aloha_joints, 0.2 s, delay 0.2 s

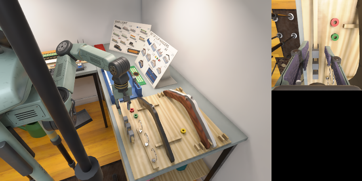R joints -80 109 65 138 59 91 30, 509 22 114, 0 1 -100, 100 -4 0, 38. Torso joints 603. Base. Camera 376 -520 681, 27 73 -63, 93 -37 -3
[-1.404, 1.911, 1.137, 2.407, 1.032, 1.592, 0.525, 0.32, 0.603, 0.000, 0.000, 0.000]

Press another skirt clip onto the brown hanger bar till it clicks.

[-1.309, 1.895, 1.144, 2.436, 1.042, 1.579, 0.409, 0.32, 0.603, 0.000, 0.000, 0.000]
